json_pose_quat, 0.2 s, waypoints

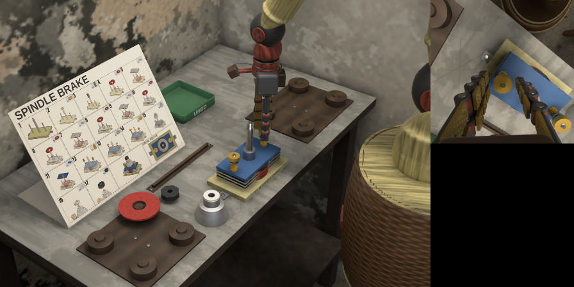R 423 -173 109, 0 0 -100, -26 97 0, 43. Base. Camera 223 1225 1072, 19 -79 -58, -97 -22 -1
{"arm": {"position": [0.423, -0.173, 0.109], "rotation": [0.001, 0.129, -0.992, -0.001], "gripper": 0.043}, "base": [0.000, 0.000, 0.000]}

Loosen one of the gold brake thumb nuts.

{"arm": {"position": [0.423, -0.172, 0.109], "rotation": [0.001, -0.069, -0.998, -0.001], "gripper": 0.018}}
